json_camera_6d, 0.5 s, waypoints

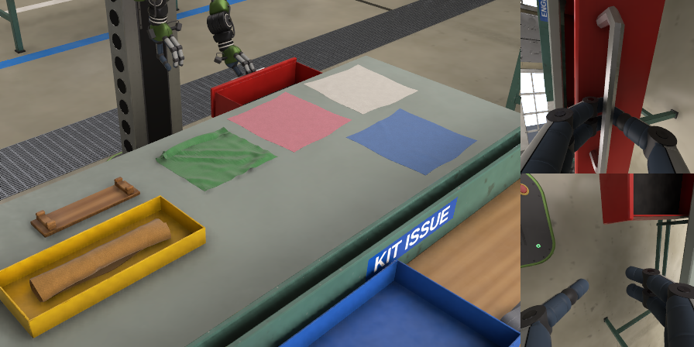R -298 -372 2186, 34 92 18, 62 -8 -78, 44, tips 0 -31 146, 12 30 147, -12 30 146. L -35 -358 2370, 62 72 -32, -30 59 75, 0, tips 0 4 142, 12 0 143, -12 1 144. Base. Camera 1724, 2 -84 -54
{"right": {"position": [-0.298, -0.372, 2.186], "rotation": [0.710, -0.373, 0.598, 0.619, -0.075, -0.782], "gripper": 0.044, "thumb": [0.000, -0.031, 0.146], "index": [0.012, 0.030, 0.147], "middle": [-0.012, 0.030, 0.146]}, "left": {"position": [-0.035, -0.358, 2.370], "rotation": [-0.726, 0.364, -0.583, -0.304, 0.591, 0.748], "gripper": 0.000, "thumb": [0.000, 0.004, 0.142], "index": [0.012, 0.000, 0.143], "middle": [-0.012, 0.001, 0.144]}, "base": [0.000, 0.000, 0.000]}

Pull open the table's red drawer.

{"right": {"position": [-0.298, -0.372, 2.186], "rotation": [0.710, -0.373, 0.598, 0.619, -0.076, -0.782], "gripper": 0.044, "thumb": [0.000, -0.032, 0.146], "index": [0.012, 0.030, 0.147], "middle": [-0.012, 0.030, 0.146]}, "left": {"position": [-0.043, -0.365, 2.377], "rotation": [-0.726, 0.363, -0.584, -0.311, 0.583, 0.750], "gripper": 0.000, "thumb": [0.000, -0.020, 0.126], "index": [0.012, 0.016, 0.134], "middle": [-0.012, 0.017, 0.133]}, "base": [0.000, 0.000, 0.000]}
